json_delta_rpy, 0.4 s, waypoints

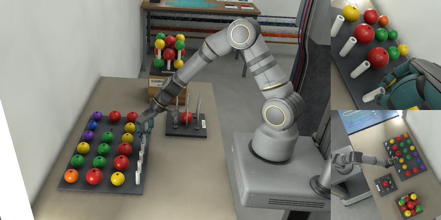R 499 -112 56, 0 0 -100, 94 35 0, 2, tips 13 31 104, 18 51 105, 3 39 104. Base. Camera 396 811 747, 3 -85 -53, -100 -6 4

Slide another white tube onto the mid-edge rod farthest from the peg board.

{"arm": {"position": {"x": 0.6, "y": -0.4, "z": 4.8}, "rotation": {"roll": -0.1, "pitch": 0.0, "yaw": -0.1}, "grip": 0.00, "thumb": {"thumb_x": 1.0, "thumb_y": 5.8, "thumb_z": -1.5}, "index": {"index_x": -0.5, "index_y": -5.2, "index_z": -1.7}, "middle": {"middle_x": 0.0, "middle_y": -0.7, "middle_z": -0.2}}, "base": {"forward": 0.0, "left": 0.1, "turn_left": 0.0}}
